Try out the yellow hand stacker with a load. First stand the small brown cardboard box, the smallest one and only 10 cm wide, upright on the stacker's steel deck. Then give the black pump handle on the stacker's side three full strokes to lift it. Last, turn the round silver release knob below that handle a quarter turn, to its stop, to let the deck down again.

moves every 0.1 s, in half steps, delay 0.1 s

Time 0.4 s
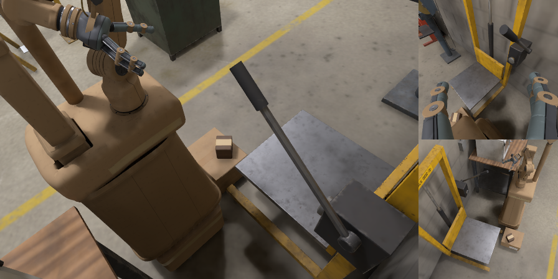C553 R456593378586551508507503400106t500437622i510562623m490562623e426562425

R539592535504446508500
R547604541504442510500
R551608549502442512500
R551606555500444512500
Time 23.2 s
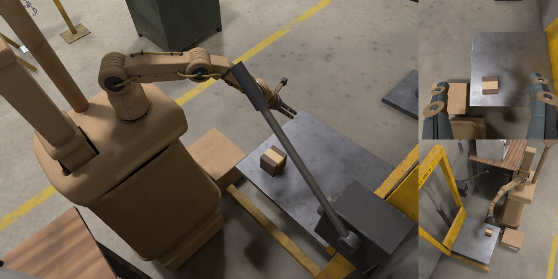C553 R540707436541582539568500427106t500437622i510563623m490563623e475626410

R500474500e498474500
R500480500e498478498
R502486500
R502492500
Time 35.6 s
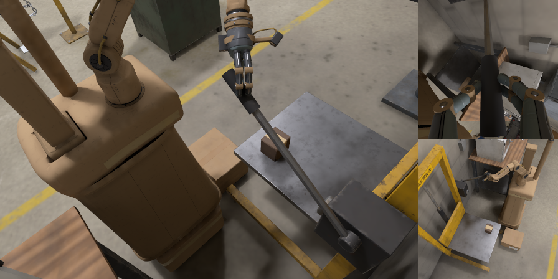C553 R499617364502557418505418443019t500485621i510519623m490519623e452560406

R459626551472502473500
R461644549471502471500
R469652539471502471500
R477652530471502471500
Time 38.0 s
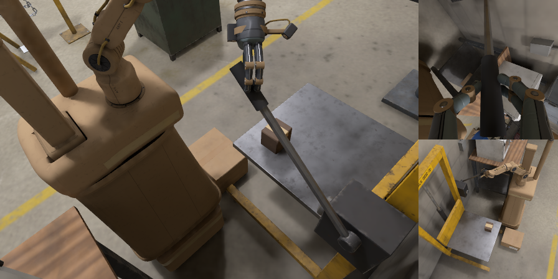C553 R506601356494569428514429431019t500485621i510519623m490519623e457564401

Rt500523488i500479492m500478491
Rt500510496i500491498m500490497
Rt500499500i500500501m500501500
R502498502502500500500t500499500i500501500
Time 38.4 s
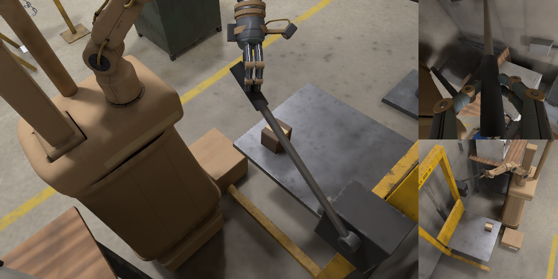C553 R506601356494569428514429431022t500484621i510520623m490521624e457564401

Rt500499500i500501500m500501500
Rt500498500i500501500m500501500
Rt500495500i500504500m500503500
Rt500492500i500506499m500505499
Rt500493501i500505500
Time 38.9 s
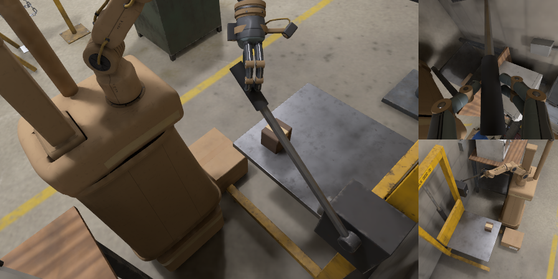C553 R507601356494569428514429431031t500479621i510524623m490524624e457564401

Rt500495501i500502500m500502500
R502498500t500496501i500501500m500501500
R514492510500494494500t500492500i500506500m500506500
R530484523502486486500t500498500i500501500m500501500
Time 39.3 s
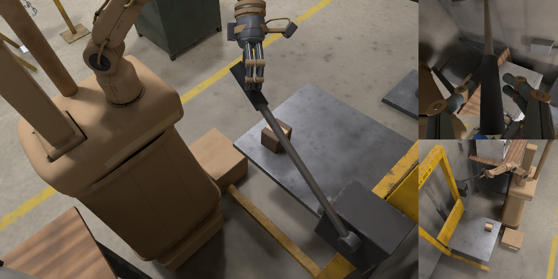C553 R507601356495569428514429431039t500474622i510527623m490527623e457564402

R554482525506474480500t500494500i500506500m500505500
R578488521511462472500t500490500i500509500m500509500
R600506518515452470500t500485500i500514500m500514500
R614526516517446470500
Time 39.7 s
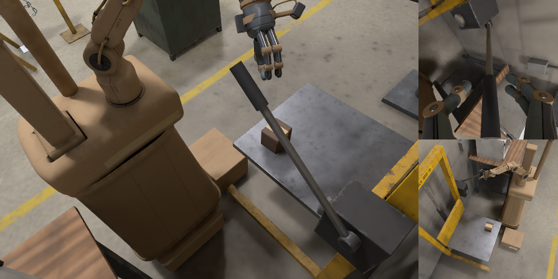C553 R521598361522572434518431430055t500465622i510534623m490534623e456563402

R618540522517442468500i500507500
R613550532517442468500
R599550536513448468500
R585550534511456468500
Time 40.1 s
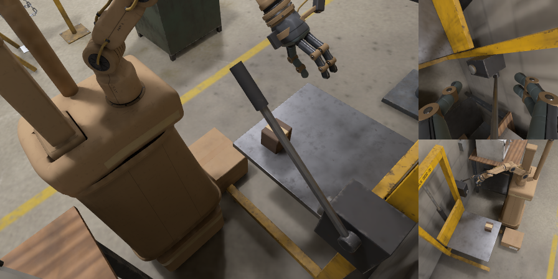C553 R546608367560570460532434432073t500456622i510543623m490543623e460568398

R567544527509466468500
R552540517505476472500
R538536509500484474500
R530534503498490474500
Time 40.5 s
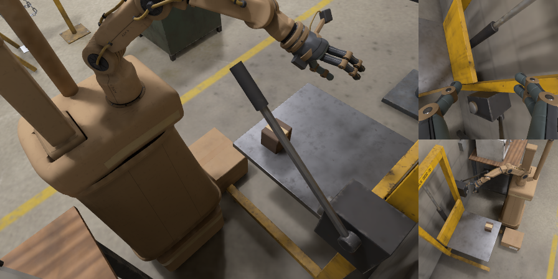C553 R560617373580556478532430437073t500455622i510543623m490543623e464573395

R520530502498494478500
R512526494496500482500
R506524486494506482500
R500528476490510482500
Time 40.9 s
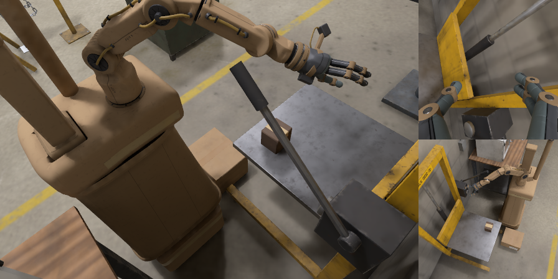C553 R564623372588542480522424439073t500455622i510543623m490543623e467578394

R495530468486514482500
R481536454480522484500
R467540439474532484500
R449540427468540487500
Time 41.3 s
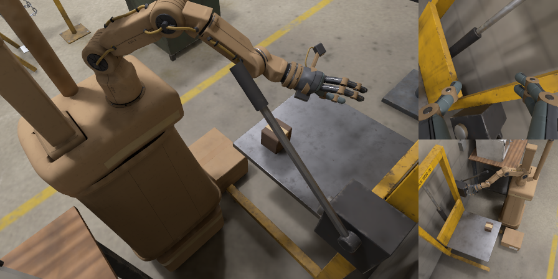C553 R561630363589527464504415447074t500455622i510543623m490543623e470583393

R433538421464546491500
R433530429464546493500
R441522443470540495500
R457514459480530496500
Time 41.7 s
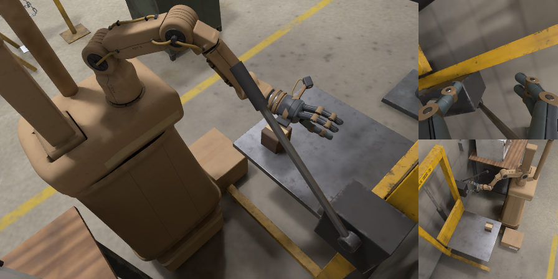C553 R546637345572506430484404475074t500455622i510543623m490543623e473592392

R472508473486522496500
R486504488
hold
R500500500
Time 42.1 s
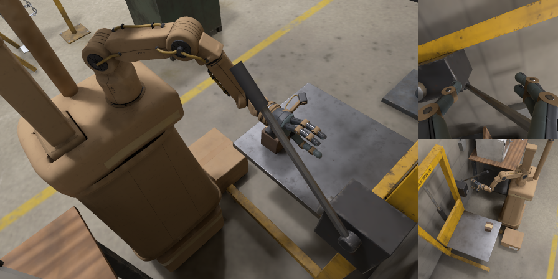C553 R542638341565500424480403483074t500455622i510543623m490543623e473596392

hold
hold
R502506500
R502516500e502518502
R502526502e500528500
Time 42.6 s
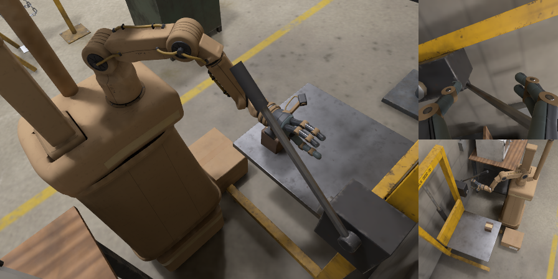C553 R542640341565500424480403483074t500455622i510543623m490543623e474597392

R500534502e500536502
R500542500e500544500
R502552500e502554500
R502556502e502558500
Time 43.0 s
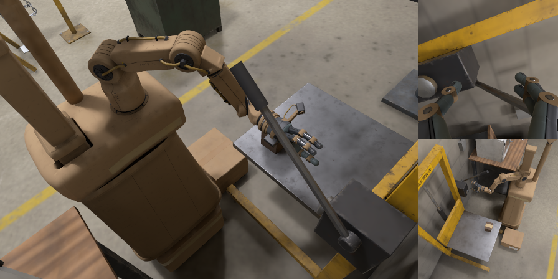C553 R542651341565500424480403483074t500455622i510543623m490543623e474607392

R500552502e502552500
R500546500e500546500
R500546500e500546500
R500544500e500546500
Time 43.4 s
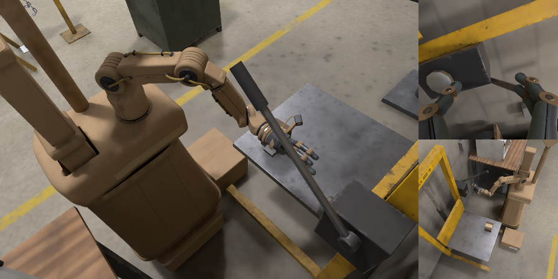C553 R542661341565500424480403483074t500455622i510543623m490543623e474618392

R502542502e500544500
R502546502e500546500
R500544500e500546500
R500544500e500544500
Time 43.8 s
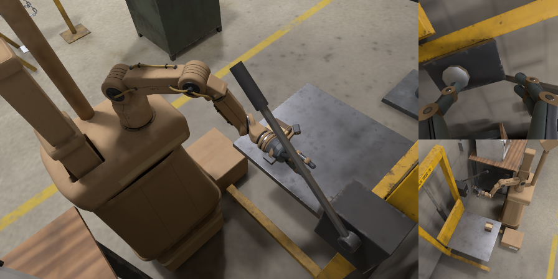C553 R542671341565500424480403483074t500455622i510543623m490543623e474628392

R500544500e500546500
R500542502e500544500
R500544502e500546500
R502546500e500548500
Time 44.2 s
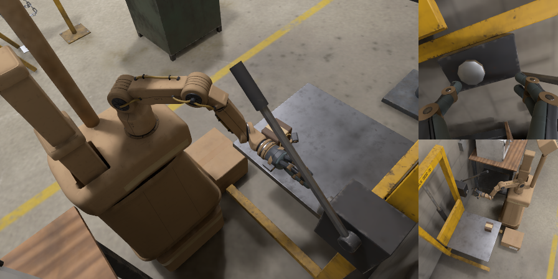C553 R542680341565500424480403483074t500455622i510543623m490543623e474638392

R502542500e500544500
R500532500e498534500
R500520502
R500510500e500512500
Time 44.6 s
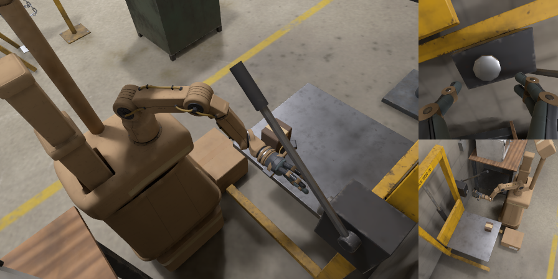C553 R542688341565500424480403483074t500455622i510543623m490543623e473645392

hold
hold
R502500502
hold
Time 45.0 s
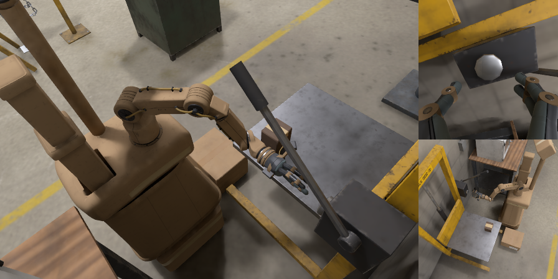C553 R542688341565500424480403483074t500455622i510543623m490543623e473646392

Rt500502500i500499500m500499500
R508500488
R521500472
R531502465i500499500m500499500
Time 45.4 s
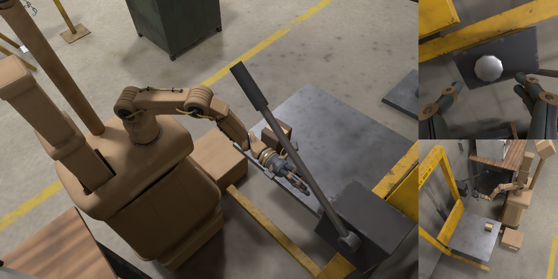C553 R544688338565500424480403483071t500457622i510543623m490543623e473648390

R535504463498500500500
R531502465
R527500468500500500500
R522502474
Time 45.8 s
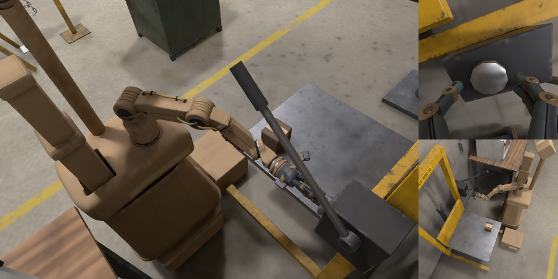C553 R551688329564500423480403484071t500457622i510542623m490542623e473657387

R516502482i500499500m500499500
R508500490t500504500i500495500m500495500
hold
Rt500504500i500495500m500495500
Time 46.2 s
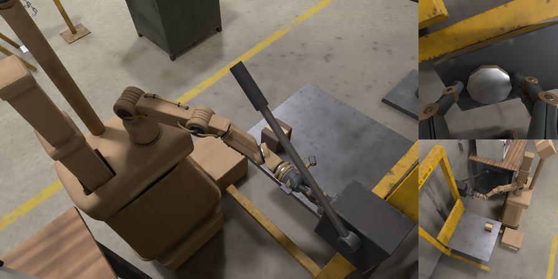C553 R553688327564500423480403484064t500460622i510538623m490538623e473662386

R502500502i500495500m500495500
Rt500502500i500495500m500495500
Rt500502500i500495500m500495500
Rt500503500i500495500m500495500
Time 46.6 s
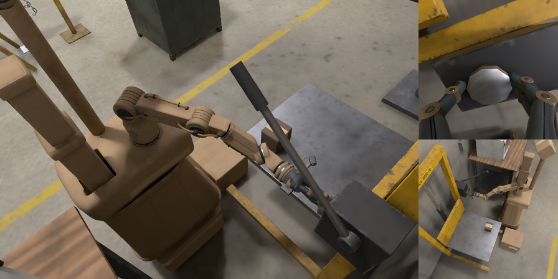C553 R553688327564500423480403484057t500462622i510534623m490534623e473662386

Rt500504500i500499500m500501500
Rt500505500i500501500m500501500
Rt500501500i500501500
Rt500508499i500491499m500491499
Rt500520496i500481497m500481497
Rt500531490i500473493m500473493
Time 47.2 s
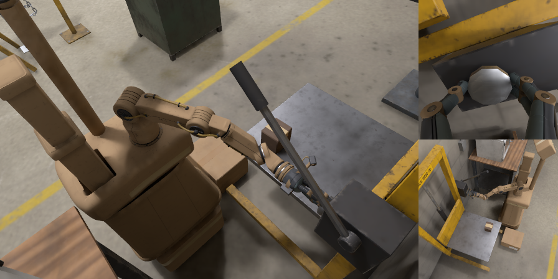C553 R553688327564500423480403484053t500466622i510533623m490534623e473662386

Rt500532490i500474493m500474494
R500502502492500510500t500533489i500472493m500473493
R500502502480500524500
R502500502463500543500i500472492
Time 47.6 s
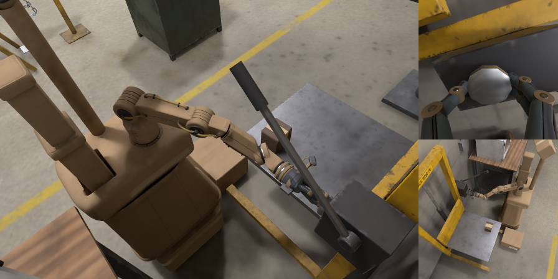C553 R553688327564499423488401491050t500467622i510532623m490532623e473662386

R502500502449500561500
R500500502439500573500
R502500502433500579500
R502500502430500581500
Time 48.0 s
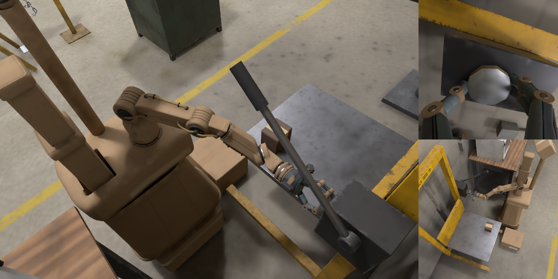C553 R553688327564499424539414533050t500467622i510532623m490532623e473662386

R502500502433500579500
R502500502443500569500
R502502504455500555500
R502502504465500539500
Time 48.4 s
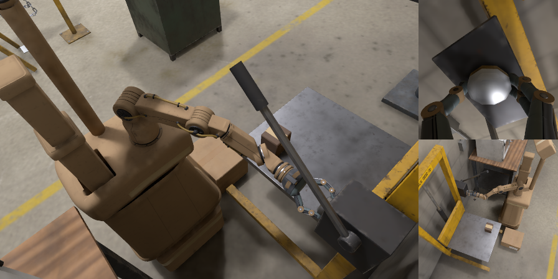C553 R552688327565500424572469562050t500467622i510532623m490532623e473661385

R502502504475500528500
R502502504488500516500
R502502504496500508500
hold
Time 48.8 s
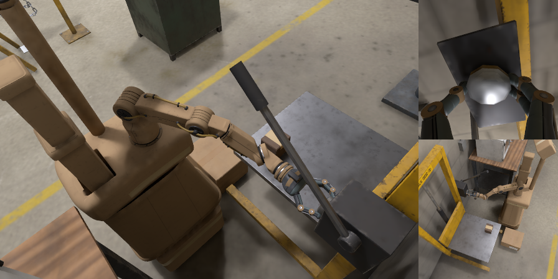C553 R552688327565500424575481564050t500467622i510532623m490531623e473661385

hold
hold
hold
R502500502500500500500
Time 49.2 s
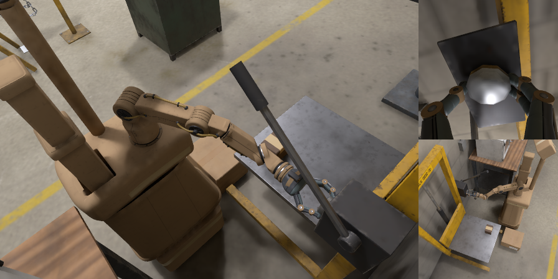C553 R552688327565500424575481564050t500467622i510532623m490531623e473661385

hold
hold
hold
hold
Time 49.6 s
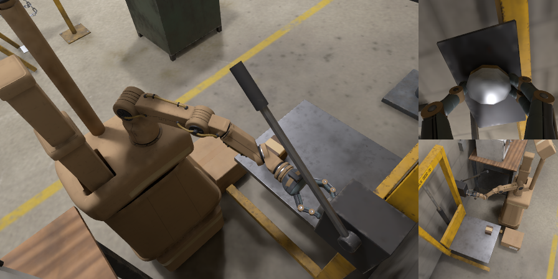C553 R552688327565500424575480564050t500467622i510532623m490531623e473661385

R502500502500500500500
hold
hold
hold
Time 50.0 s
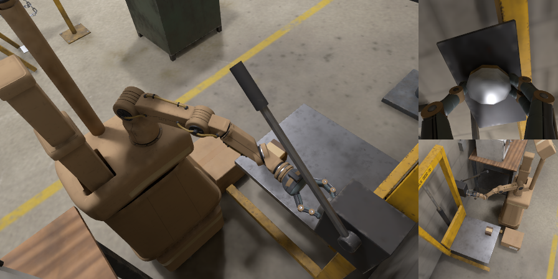C553 R552688327565500424574479563050t500467622i510532623m490531623e473661385

Rt500522495i500482497m500483497
Rt500505500i500496500m500496500
Rt500499500i500501500m500501500
Rt500499500i500501500m500501500
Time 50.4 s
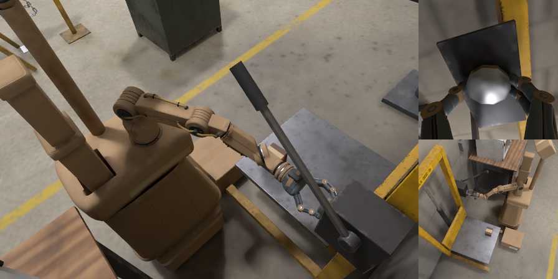C553 R553688327565500424574480564054t500465622i510533623m490532623e473661385

Rt500499500i500502500m500502500
Rt500499500i500502500m500503500
Rt500495500i500506500m500507500
Rt500495500m500506500
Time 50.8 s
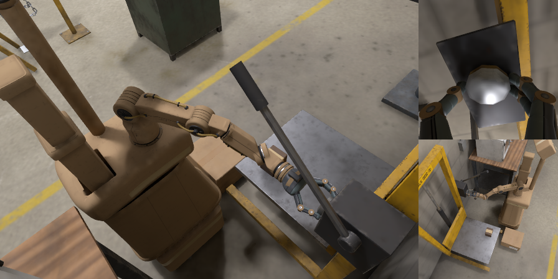C553 R553688327565500424575480564058t500463622i510535623m490536623e473661385

Rt500497500m500504500
R500500500m500501500
R498500504t500497500i500504500m500504500
R492502512498500502500t500491500i500509500m500509500
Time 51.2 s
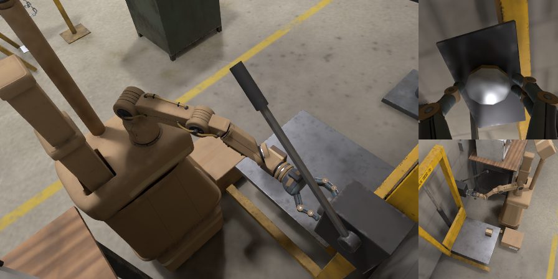C553 R552688327565500424575480564066t500459622i510540623m490540623e473661385

R482502526t500491500i500510500m500510500
R467502541498500502500m500507500
R457500553
R451500561
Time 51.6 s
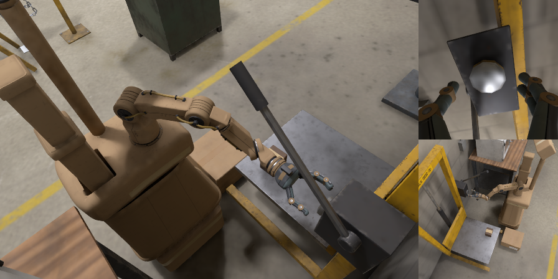C553 R546688335565500424575482564084t500451622i510549623m490549623e473650389

R451500559
R461498545
R473500530
R488500516
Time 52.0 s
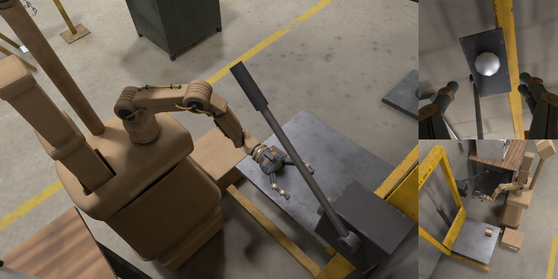C553 R537688346565500424574482564084t500450622i510549623m490549623e473643394

R498500504
hold
hold
hold
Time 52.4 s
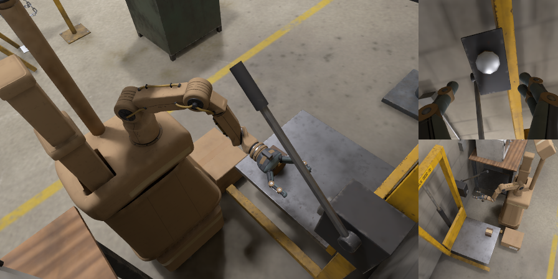C553 R537688346565500424575482564084t500450622i510549623m490549623e473643394

hold
hold
hold
hold
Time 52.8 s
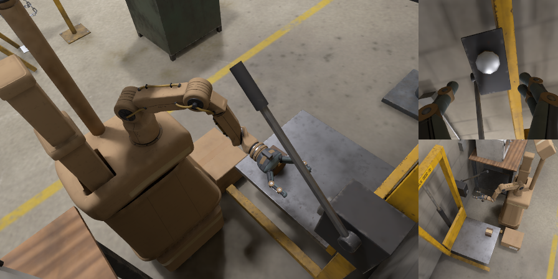C553 R537688346565500424575482564084t500450622i510549623m490549623e473643394

done
